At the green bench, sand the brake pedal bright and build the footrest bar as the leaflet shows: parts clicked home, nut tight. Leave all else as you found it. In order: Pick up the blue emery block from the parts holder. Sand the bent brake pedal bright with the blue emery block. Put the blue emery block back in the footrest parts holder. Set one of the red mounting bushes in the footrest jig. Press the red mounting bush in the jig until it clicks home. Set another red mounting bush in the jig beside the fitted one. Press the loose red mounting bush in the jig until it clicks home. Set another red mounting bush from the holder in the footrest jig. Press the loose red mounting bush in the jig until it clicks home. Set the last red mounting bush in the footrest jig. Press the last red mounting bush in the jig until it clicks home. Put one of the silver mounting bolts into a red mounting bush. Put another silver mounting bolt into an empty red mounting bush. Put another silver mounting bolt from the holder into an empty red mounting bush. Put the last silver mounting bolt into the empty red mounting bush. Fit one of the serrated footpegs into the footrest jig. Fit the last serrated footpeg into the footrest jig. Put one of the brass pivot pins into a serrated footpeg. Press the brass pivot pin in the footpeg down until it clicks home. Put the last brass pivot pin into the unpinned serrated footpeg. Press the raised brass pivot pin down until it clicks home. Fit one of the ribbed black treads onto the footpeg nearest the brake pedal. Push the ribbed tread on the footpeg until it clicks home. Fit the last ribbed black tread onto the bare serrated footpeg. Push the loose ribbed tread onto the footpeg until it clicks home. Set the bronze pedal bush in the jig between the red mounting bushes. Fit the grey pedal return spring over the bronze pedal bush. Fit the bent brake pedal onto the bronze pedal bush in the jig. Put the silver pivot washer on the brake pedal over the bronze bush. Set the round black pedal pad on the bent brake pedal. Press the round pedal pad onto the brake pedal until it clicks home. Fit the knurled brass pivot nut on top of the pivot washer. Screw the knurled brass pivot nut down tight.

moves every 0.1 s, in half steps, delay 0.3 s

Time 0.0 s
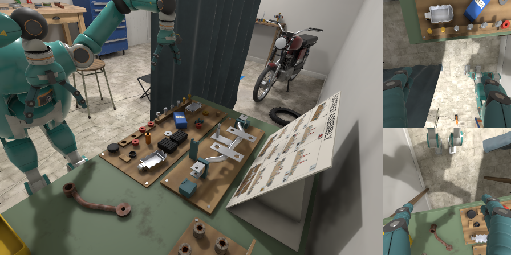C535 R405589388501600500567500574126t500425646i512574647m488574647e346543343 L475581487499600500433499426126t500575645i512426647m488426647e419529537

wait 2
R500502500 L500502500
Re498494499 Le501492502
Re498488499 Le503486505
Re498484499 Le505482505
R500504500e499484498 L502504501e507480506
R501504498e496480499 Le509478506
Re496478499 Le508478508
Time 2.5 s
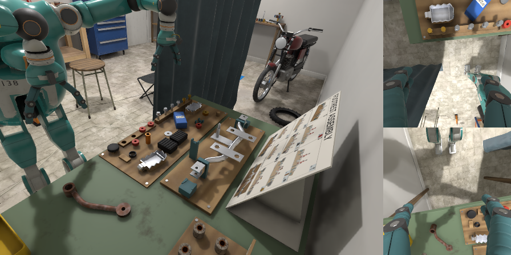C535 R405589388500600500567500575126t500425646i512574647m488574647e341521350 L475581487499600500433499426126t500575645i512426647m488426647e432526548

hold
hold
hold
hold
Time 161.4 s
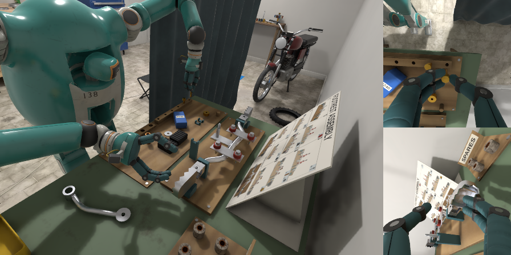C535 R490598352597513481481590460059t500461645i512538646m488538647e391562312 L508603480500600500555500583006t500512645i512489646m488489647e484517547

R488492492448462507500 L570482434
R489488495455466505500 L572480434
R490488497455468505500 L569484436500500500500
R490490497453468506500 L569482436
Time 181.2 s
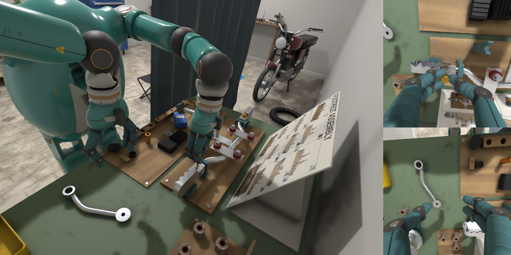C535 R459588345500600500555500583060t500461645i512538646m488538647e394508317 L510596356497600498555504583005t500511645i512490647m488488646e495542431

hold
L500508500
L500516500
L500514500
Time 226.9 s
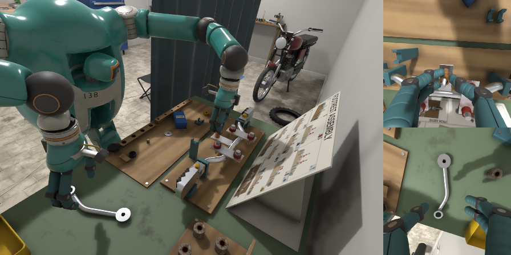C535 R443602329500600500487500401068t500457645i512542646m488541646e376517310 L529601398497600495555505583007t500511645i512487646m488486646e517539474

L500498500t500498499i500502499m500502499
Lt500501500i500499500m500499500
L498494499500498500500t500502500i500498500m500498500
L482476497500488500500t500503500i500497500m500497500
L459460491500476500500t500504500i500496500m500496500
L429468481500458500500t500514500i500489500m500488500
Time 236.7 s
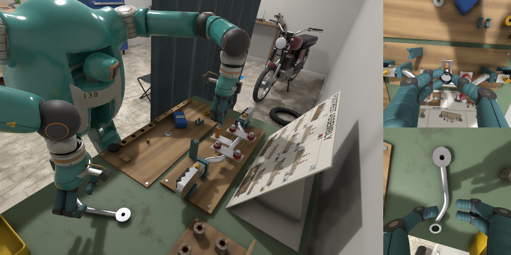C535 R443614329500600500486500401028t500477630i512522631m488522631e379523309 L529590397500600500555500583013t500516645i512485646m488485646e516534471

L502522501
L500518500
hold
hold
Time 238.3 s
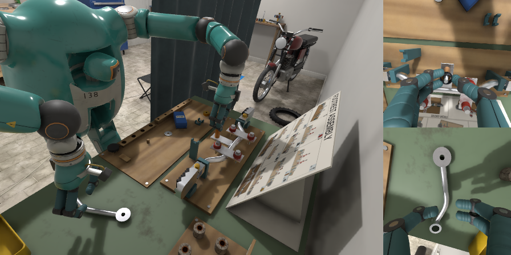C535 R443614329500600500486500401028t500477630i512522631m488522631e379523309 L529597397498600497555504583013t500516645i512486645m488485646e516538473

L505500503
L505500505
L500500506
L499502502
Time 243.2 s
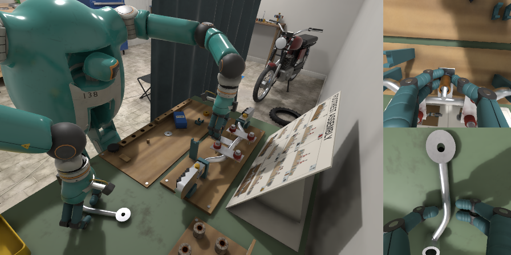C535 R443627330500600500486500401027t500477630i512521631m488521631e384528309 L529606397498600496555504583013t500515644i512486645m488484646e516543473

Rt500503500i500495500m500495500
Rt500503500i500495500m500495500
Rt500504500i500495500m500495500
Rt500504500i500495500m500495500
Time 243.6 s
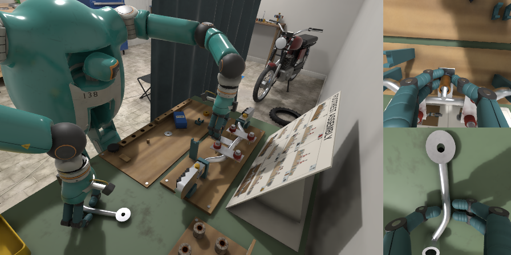C535 R443627330500600500486500401018t500481630i512516631m488516631e384528309 L529606397498600496555504583013t500515644i512486645m488484646e516543473

Rt500504500i500501500m500495500
Rt500500499i500499499m500500499
Rt500508495i500492496m500494496
Rt500516488i500485491m500487491
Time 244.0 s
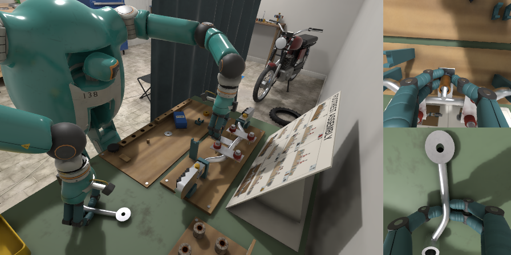C535 R443627330500600500486500401010t500485630i512513631m488510631e384528309 L529606397498600496555504583013t500515644i512486645m488484646e516543473

Rt500521484i500481488m500482488
Rt500520485m500483489
Rt500521486m500483490
hold
hold
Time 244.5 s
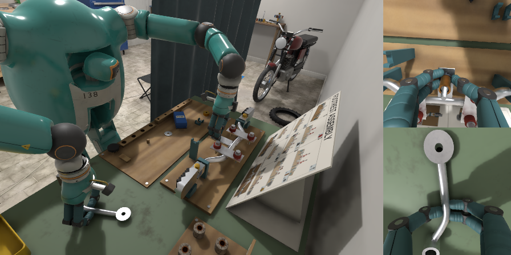C535 R443627330500600500486500401006t500486628i512510630m488509629e384528309 L529606397498600496555504583013t500515644i512486645m488484646e516543473

R504466501500496500500 L500506500t500473485i500521491m500523490
R507432504500492500500 L500496500t500490496i500508497m500508497
R511408507500484500500 L500494500t500501500i500499500m500499500
R513396514500476500500 L498490499t500502500i500499500m500498500
R518394517500470500500 L497464503t500503500i500498500m500498500
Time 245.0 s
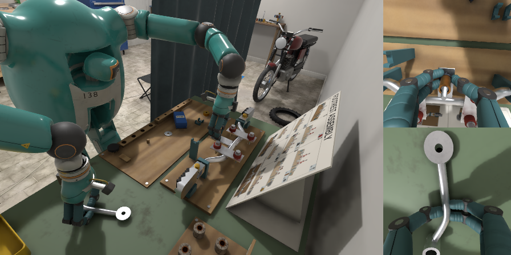C535 R444622330500600500488500401006t500487629i512510630m488509630e382525309 L529606397498600497555504583013t500515644i512486646m488484646e516543473

R522400518500462500500e503456513 L497434510t500503500i500497500m500497500
R531418525501448498500 L496412515t500512500i500487500m500489500
R539440533501434498500 L492402523t500511501e499446520
R542470536501426498500 L488406536e499446533
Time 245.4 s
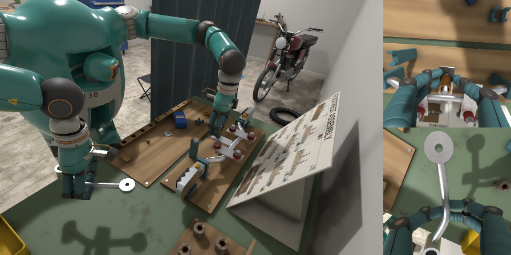C535 R447602332501600499504499400006t500487629i512510630m488509630e380518310 L529602397498600497555504583019t500519645i512483646m488481646e516541473

R544490537501422498500 L484416554
R544500537502424499500 L476442574502500501500
R544500537503424497500e547508511 L471466592t500501500
R544500537503422497500e546506512 L469494599504500501500
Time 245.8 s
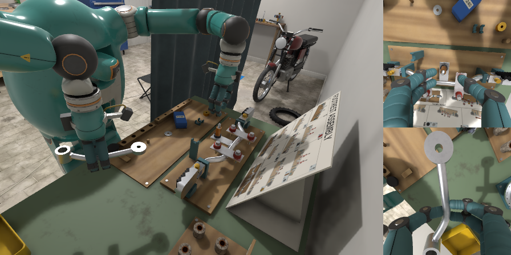C535 R456589340503600500556499417006t500487629i512510630m488509630e388514313 L527579404499600497555503583042t500530645i512471646m488471646e516528482

R544500537501422496500e550508515 L469516599504500499500
R544502537503424497500e550514515 L472544588
R544500537503424497500e549516517 L478562573502500501500
R544500535502424499500e551516520 L486566552
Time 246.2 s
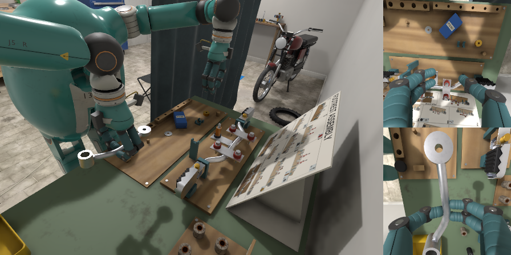C535 R466588348503600503592498462006t500487629i512510630m488509630e399515316 L521573425500600498555501583043t500531645i512470646m488470646e514525503

R544500535502424499500e552516522 L492556531502500501500
R544502537504422499500e553518525 L494536513
R544500537504422499500e554516529 L499512504
R544496535502424499500
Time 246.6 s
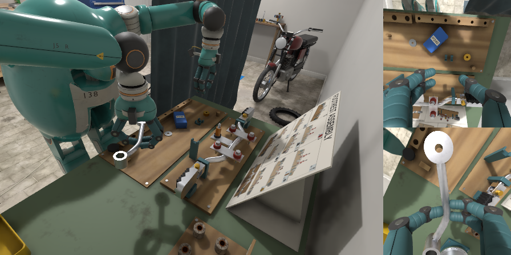C535 R474589355502600506599497511006t500487629i512510630m488509630e407518319 L517584438500600499555501583043t500531645i512470646m488470646e511527514

R544498537502422501500 L500500500
R544500537502422501500
R544500537502424501500e555514548
R544500535502424501500e554510554
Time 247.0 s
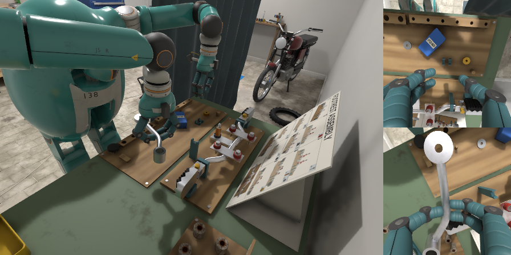C535 R484589363498600509577496564006t500487629i512510630m488509630e419522325 L516588440500600500555500583043t500531645i512470646m488470646e511528515

R544500537501422502500e552510560
R545500539501422502500e551512564
R546498537502424501500e548512567
R544498537500424500500e545510570
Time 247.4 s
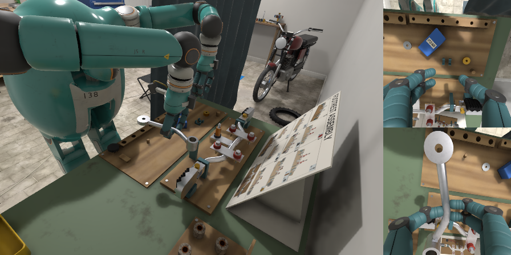C535 R494589371492599507529495596006t500487629i512510630m488509630e431525335 L516588440500600500555500583043t500531645i512470646m488470646e511528515

R544500537499422502500e541508577
R542508538499424502500e542512582
R543506534498428499500e532512581
R536506528498438499500e523512575
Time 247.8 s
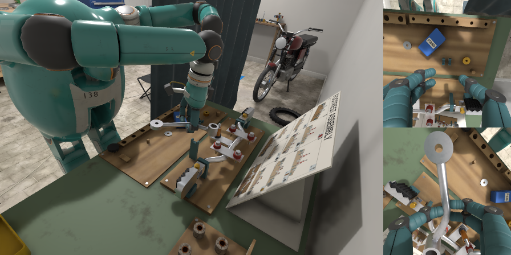C535 R505589380487599502464494593006t500487629i512510630m488509630e444529355 L516588440500600500555500583043t500531645i512470646m488470646e511528515

R525510523499452502500e517512560
R513508512500474500500
R505502503498492499500t500520485i500481488m500482488
hold
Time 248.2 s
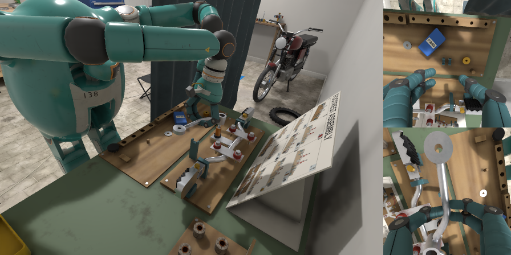C535 R513591387486599494424493565006t500487629i512510630m488509630e449532371 L516588440500600500555500583043t500531645i512470646m488470646e511528515

hold
hold
hold
hold
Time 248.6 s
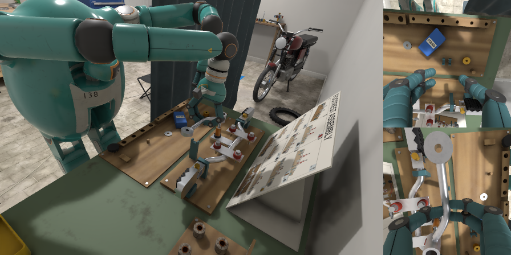C535 R514592388486599493420493559006t500487629i512510630m488509630e450532372 L516588440500600500555500583043t500531645i512470646m488470646e511528515

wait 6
R498504499496500499500
R496510501494502498500
R496514501494502498500
R500516500
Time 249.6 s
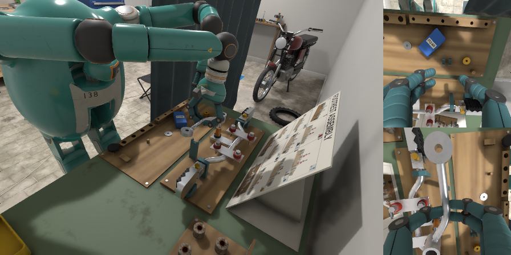C535 R514592388487599492420494559006t500487629i512510630m488509630e450532372 L516588440500600500555500583043t500531645i512470646m488470646e511528515

R501518502498500501500
R503516505
R503512503
R501510502
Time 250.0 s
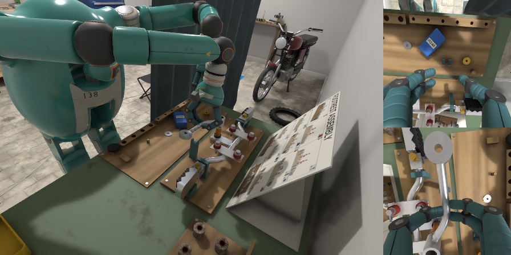C535 R513595388487599489420496560006t500487629i512510630m488509630e450533371 L516588440500600500555500583043t500531645i512470646m488470646e511528515

R501504498
hold
R497498497
R494500500
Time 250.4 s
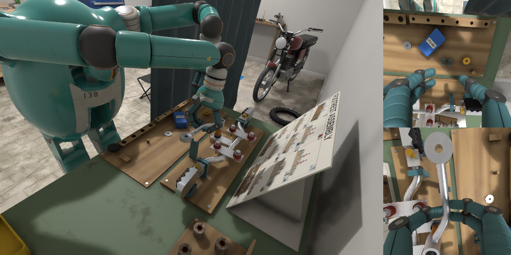C535 R514598388487598489420496560006t500487629i512510630m488509630e450535373 L516588440500600500555500583043t500531645i512470646m488470646e511528515

R496498499
R501498496
R499498496
R497498497
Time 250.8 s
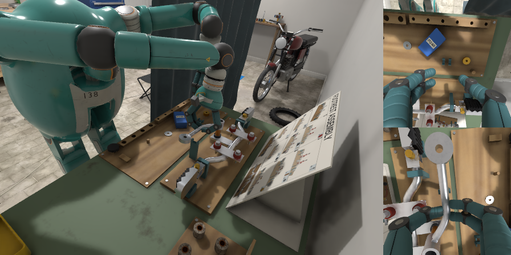C535 R513599388487598489420496560006t500487629i512510630m488509630e450535372 L516588440500600500555500583043t500531645i512470646m488470646e511528515

R497498497
hold
hold
R498498499
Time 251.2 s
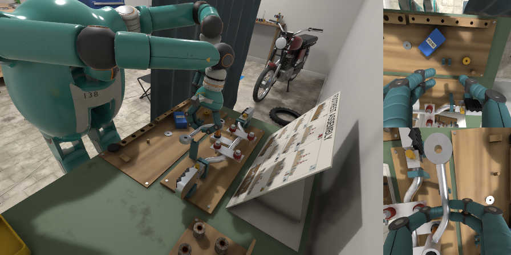C535 R513599387487598489420496560006t500487629i512510630m488509630e450535372 L516588440500600500555500583043t500531645i512470646m488470646e511528515

R500500500
R500506500502500499500
R500512500
R500514500502500499500
R499516502502500499500
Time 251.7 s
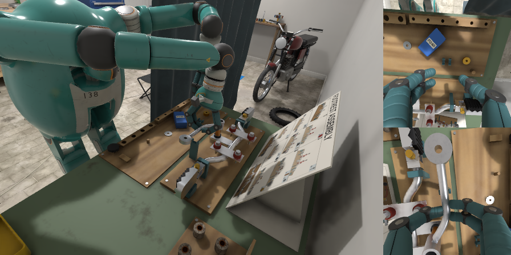C535 R513599388487598489420496560006t500487629i512510630m488509630e450535372 L516588440500600500555500583043t500531645i512470646m488470646e511528515

R498516499503500497500
R500516500
R501514498503500497500
R500512500505500497500
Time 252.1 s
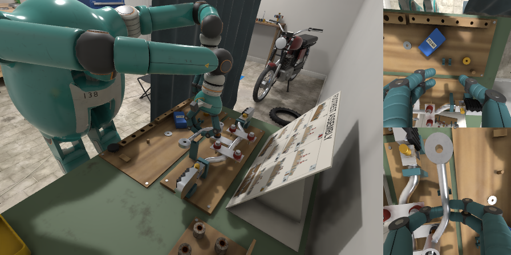C535 R513603388488599492420496560006t500487629i512510630m488509629e450538369 L516588440500600500555500583043t500531645i512470646m488470646e511528515

R499508498507500496500
R498506499507500496500
R499502498505500497500
R500500500
